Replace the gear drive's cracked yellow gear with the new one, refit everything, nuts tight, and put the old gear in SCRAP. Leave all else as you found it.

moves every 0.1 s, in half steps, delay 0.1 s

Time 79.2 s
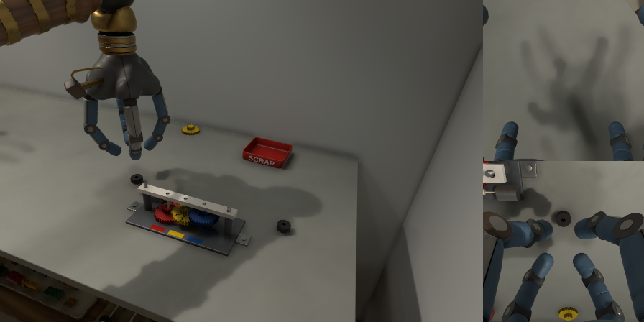C530 R448569383500600500455500589046t500467680i534500680m500533680r466500680e391515297 L326558411563569463479469407195t500610679i610500679m500390679r390500679e235516344

Rt500436501i596500486m500567500r401500483
Rt500445494i587500472m500558494r425500479
Rt500466493r461500481
Rt500484495r485500490
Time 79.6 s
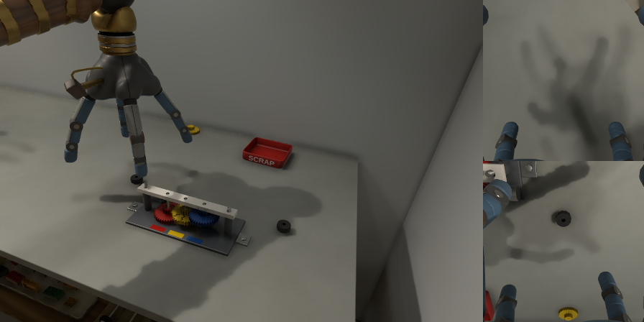C530 R448569383500600500455500589171t500404684i624500674m500595684r375500673e391515297 L326558411563569463479469407195t500610679i610500679m500390679r390500679e235516344

Ri508500493r487500489
Rt500498499r490500492
Rt500507500m500498500
R498492498500504500500t500514500m500492500
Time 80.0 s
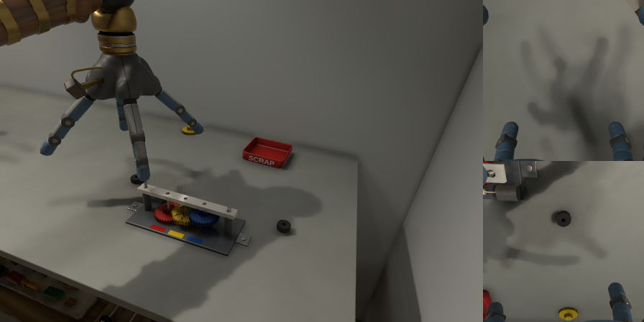C530 R448569383500600500455500589196t500389679i645500658m500609679r357500660e391515297 L326558411563569463479469407195t500610679i610500679m500390679r390500679e235516344

R500484498500510500500t500513500m500488500
R500480498500512500500t500509500m500489500
R498480498500512500500t500506500m500489500
R506482489500512500500t500505500m500489500
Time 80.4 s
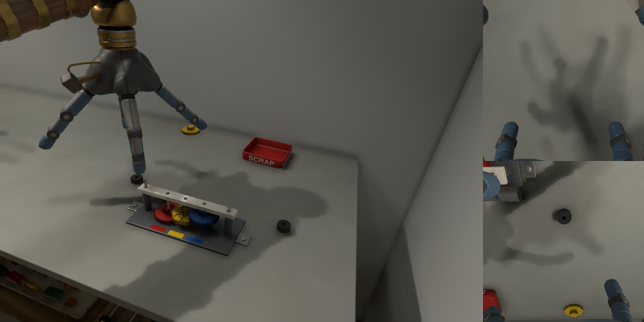C530 R448566383500600500460500592175t500403679i646500657m500598679r354500657e391514297 L326558411563569463479469407195t500610679i610500679m500390679r390500679e235516344

R518482481500514500500t500505500m500489500
R525488472500518500500t500506500m500489500
R530494469500518500500t500507500m500489500
R530498469500516500500t500508500m500489500
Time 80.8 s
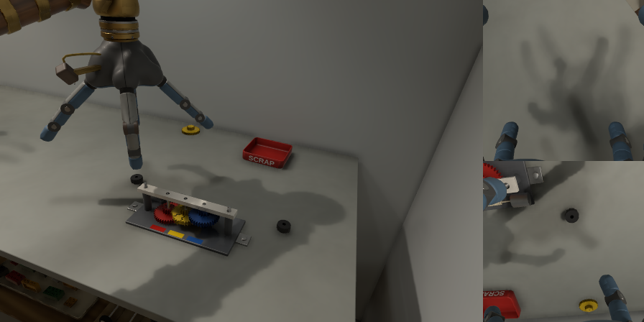C530 R452563379500600500471500596155t500410679i646500657m500585679r354500657e391514297 L326558411563569463479469407195t500610679i610500679m500390679r390500679e235516344

R530498469500516500500t500508500m500489500
R530498467500518500500t500508500m500489500
R530498467500518500500t500508500m500488500
R530498469498516500500t500508500m500488500
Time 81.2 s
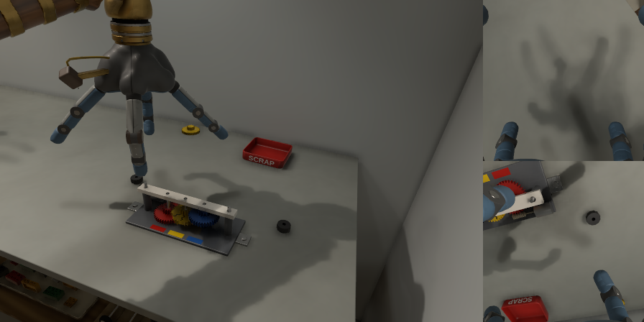C530 R459563373500600501484499599132t500420679i646500657m500572679r354500657e392515295 L326558411563569463479469407195t500610679i610500679m500390679r390500679e235516344

R530498469498516500500t500508500m500488500
R530498467500518500500t500509500m500488500
R530498467500518500500t500511500m500487500
R530498469500516500500t500512500m500487499
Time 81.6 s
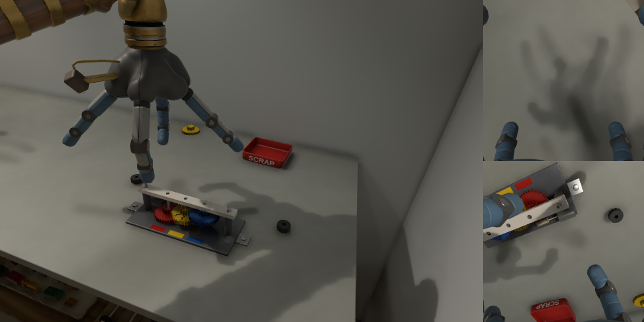C530 R467563365499600500499500600104t500432679i646500657m500556679r354500657e393514294 L326558411563569463479469407195t500610679i610500679m500390679r390500679e235516344

R530498469500516498500t500512500m500487494
R530500469500518498500t500513500m500487489
R528502468500518500500t500513499m500488486e516496491
R528506470500518500500t500513494m500489489
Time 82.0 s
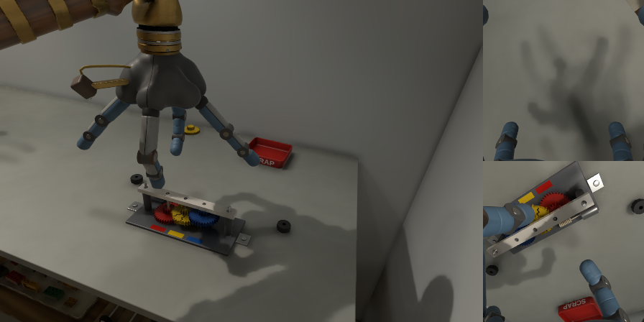C530 R473563359500600501511499599076t500446679i646500657m500541674r354500657e394514293 L326558411563569463479469407195t500610679i610500679m500390679r390500679e235516344

R525514472498516500500t500512489m500489494
R518520479500516500500t500510488m500495498
R511524486500518498500t500512489m500496499
R504526490500516498500t500511494m500497500
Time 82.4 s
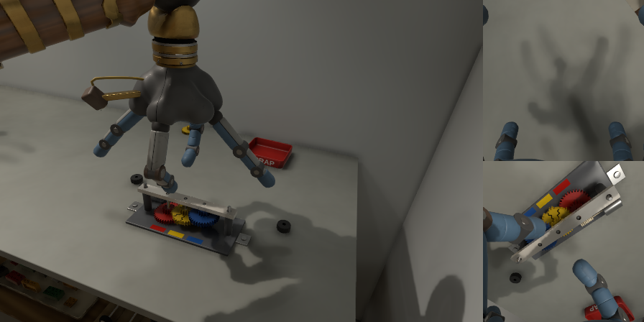C530 R479567353500600500526500597046t500463667i646500657m500528663r354500657e396514291 L326558411563569463479469407195t500610679i610500679m500390679r390500679e235516344

R501524496500514500500
R498514498500510500500t500505499
Rt500495502i498500502m500495497r501500501
Rt500492502i500501500m500500499r500501500
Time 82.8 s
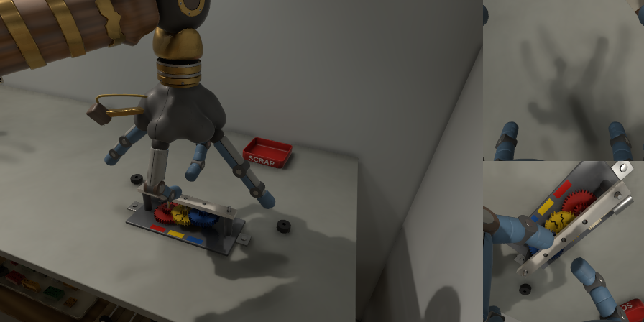C530 R480572352499600500534500594034t500473663i646500657m500526663r354500657e396514291 L326558411563569463479469407195t500610679i610500679m500390679r390500679e235516344

Rt500499500m500501500
R498500500t500506498i501500499
R500510500
R502522500500498500500t500504499r500499500
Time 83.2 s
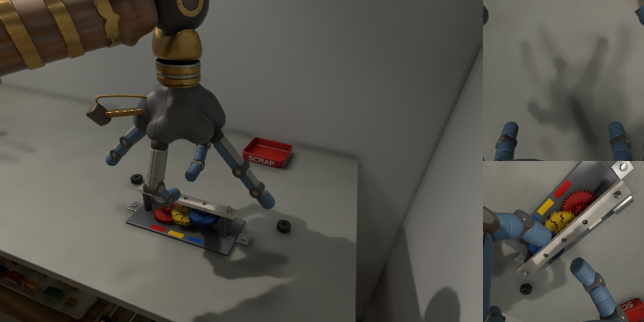C530 R480572352500600500534500594036t500470664i646500657m500525662r354501658e395514291 L326558411563569463479469407195t500610679i610500679m500390679r390500679e235516344

R500530500
R498530500
R498518500
hold
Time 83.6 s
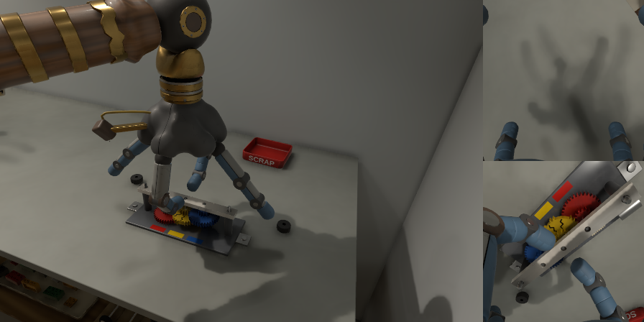C530 R480578352499600500533500594032t500474663i646500657m500526662r354500658e395514292 L326558411563569463479469407195t500610679i610500679m500390679r390500679e235516344

hold
Rt500502500m500498500
Rt500504500m500495500
Rt500504500
Rt500504500m500495500
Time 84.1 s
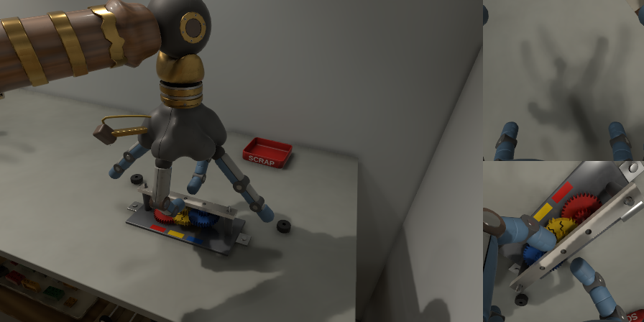C530 R480579352500600500533500594029t500476663i646500657m500524663r354500658e395514292 L326558411563569463479469407195t500610679i610500679m500390679r390500679e235516344

Rt500504500m500495500
Rt500504500m500495500
Rt500505500m500495500
Rt500505500m500495500
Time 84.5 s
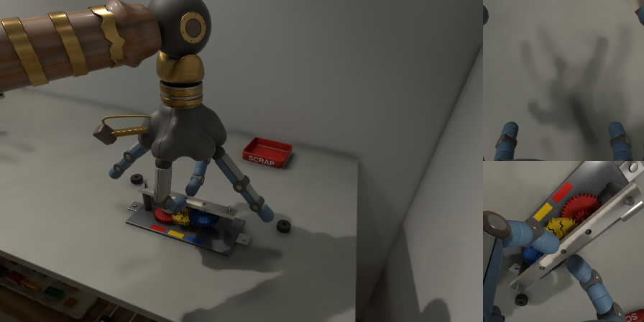C530 R480579352500600500533500594018t500481663i646500657m500518663r354500658e395514292 L326558411563569463479469407195t500610679i610500679m500390679r390500679e235516344

Rt500505500m500495500
Rt500501499i499500501m500497498
Rt500503497i496500504m500495495r502500502
Rt500505497i494500505m500492495r503500503
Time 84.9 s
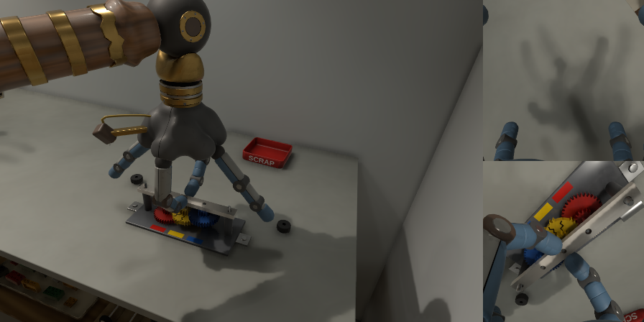C530 R480579352500600500533500594012t500484663i646500657m500515664r354500658e395514292 L326558411563569463479469407195t500610679i610500679m500390679r390500679e235516344

Ri494500505m500494497r504500503
Ri497500503m500493497r503500503
Rt500505497i496500503m500493496r503500502
R498498498i495500503m500492495r505500504
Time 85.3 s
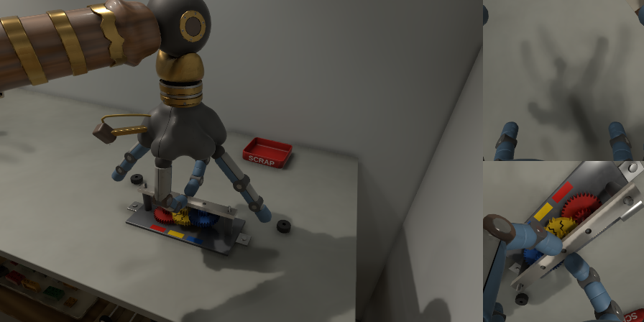C530 R480578352500600500533500594011t500485663i640500662m500515663r358500661e395514292 L326558411563569463479469407195t500610679i610500679m500390679r390500679e235516344

R498476498i497500502
R500450502t500505496i497500502r505500504
R509444530
R520454562t500506495i497500503m500491493r503500502
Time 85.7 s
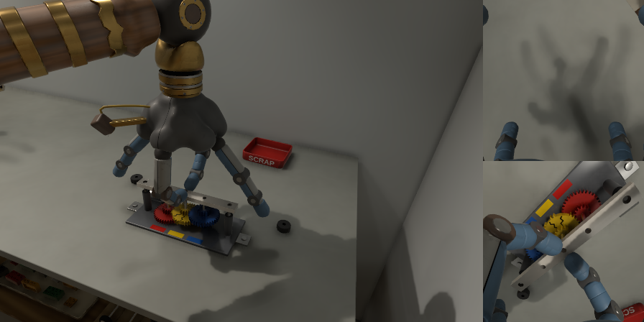C530 R480573352500600500534500594011t500484664i636500665m500515664r363500665e396514292 L326558411563569463479469407195t500610679i610500679m500390679r390500679e235516344

R528474586t500507495i497500502m500490493
R532494597i496500502m500489492r502500501
R530528586t500508494i499500500m500488491r503500502
R523558567i497500502m500487491r504500503
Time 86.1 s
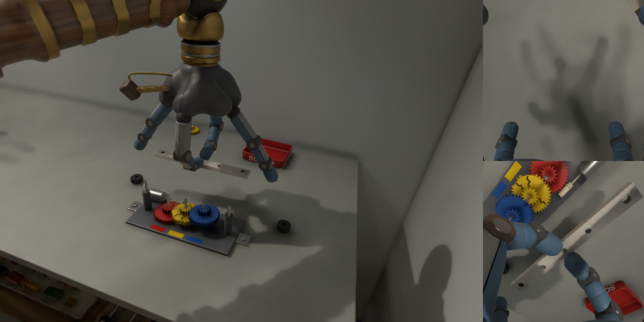C530 R486568370500600500534500594011t500485664i632500668m500515664r367500667e410507300 L326559411563569463479469407195t500610679i610500679m500390679r390500679e235516344

R512570539t500509493i497500502m500487490r505500503
R504566515i495500503m500486490e514490513
R498552502t500510492i496500502m500485489
R496536497i496500502m500484488r503500502
